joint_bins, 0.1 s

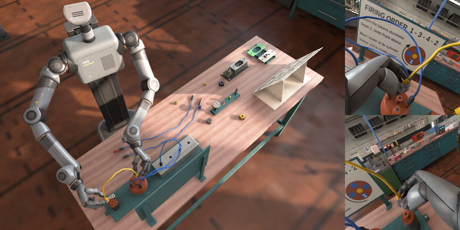R joints 50 56 -66 66 27 3 124, 793 -270 1034, 44 78 -45, 88 -48 3, 8, tips 14 30 124, 24 56 126, 6 55 124, -14 43 56. L joints 44 10 -50 66 -23 -46 143, 754 -67 1028, 61 -64 -47, -74 -67 -3, 9, tips 15 -29 124, 24 -55 126, 6 -54 124, -14 -43 56. Torso joints 734. Base. Camera 1266 -106 2282, -50 24 -83, 47 88 -3

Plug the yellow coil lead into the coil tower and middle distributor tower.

128 126 126 127 129 128 128 0 128 128 128 128 128 128 128 128 128 128 128 128 129 125 128 124 129 129 129 0 128 128 128 128 128 128 128 128 128 128 128 128 128 128 128 128
